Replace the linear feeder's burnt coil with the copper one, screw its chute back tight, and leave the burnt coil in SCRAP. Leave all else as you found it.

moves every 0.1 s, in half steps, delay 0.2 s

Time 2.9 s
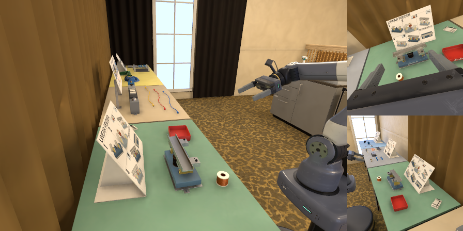C522 R578561456410540481480502598110e665514394

hold
B500497501
B502490503
B504480506
B506470509
B507462512
R498500502 B508453515
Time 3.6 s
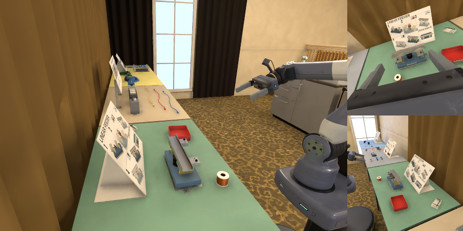C522 R575561460411540480479502598110e663514398

B510446517
B512440518
B513436520
B513434521
B513433521
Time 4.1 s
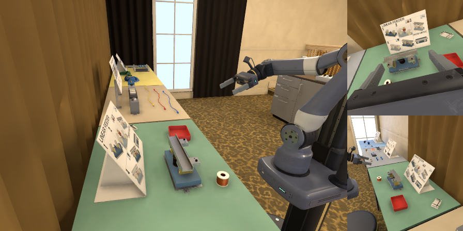C522 R561561481412540475473502596110e654514422

B513433521
B512436520
B512438519
B511443518
B509451516
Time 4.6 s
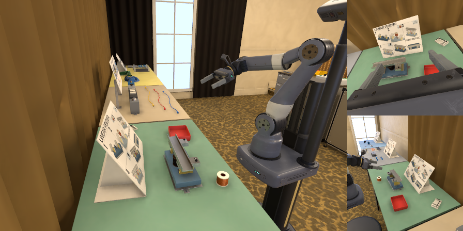C522 R541561505414540468466502594110e638514453

B507459513
B506467510
B505475508
B503486504
B501495501
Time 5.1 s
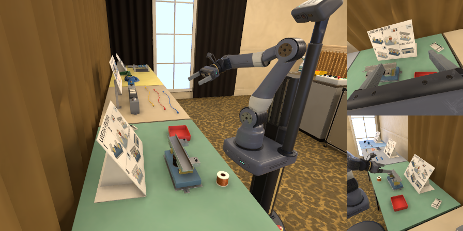C522 R527561520416540464461502592110e626514475

B500499500
B500499501
B500497501
B500496501
B501496501
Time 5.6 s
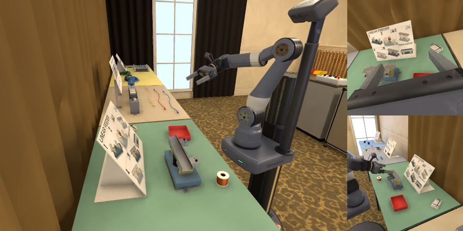C522 R526561521416540463461502592110e624514478

B501495502
B501494502
B501494502
B501493502
B502492502
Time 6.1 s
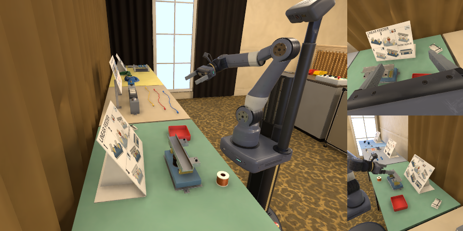C522 R524561523416540463460502592110e622514481

B502491503
B502491503
B501491503
B501490503
B502489503
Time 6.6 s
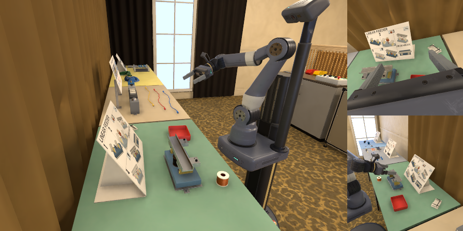C522 R521561526417540462459502591110e620514484

B502489503
B502490503
B502490503
B502489504
B502489504
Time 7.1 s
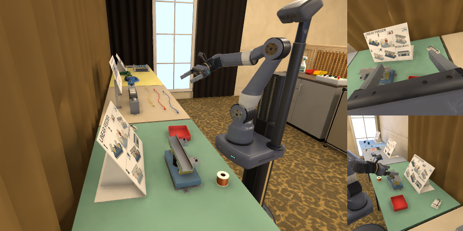C522 R518561530417540461458502591110e617514489

B502490503
B502490503
B502490503
B502490503
B501491503
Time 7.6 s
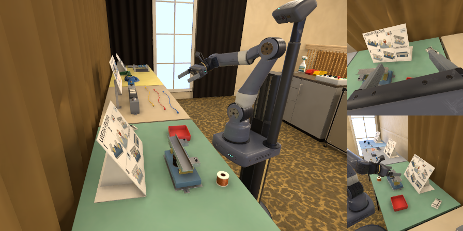C522 R514561533418540460457502590110e614514493

B501492503
B501493502
B501493502
B501493502
B501495502
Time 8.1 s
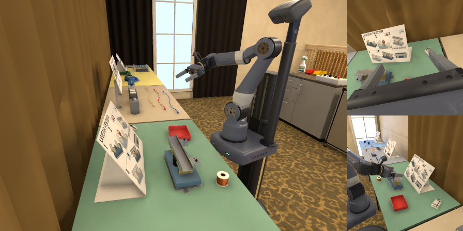C522 R511561536418540459456502590110e611514497

B501496501
B501496501
hold
B500498501
hold
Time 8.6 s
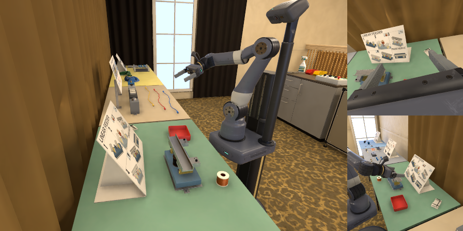C522 R510561537418540459456502590110e610514500

hold
hold
hold
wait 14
R500500498502498500480
R501506484506490498500
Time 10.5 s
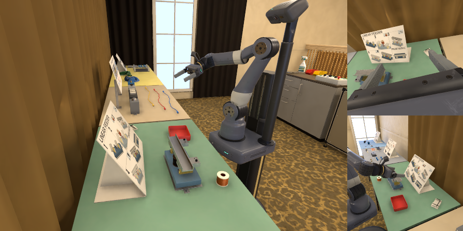C522 R509561537418540458455502590110e610514500

R504512468514480499500
R505514460518474499500
R504508474512482499500
R501502492
hold
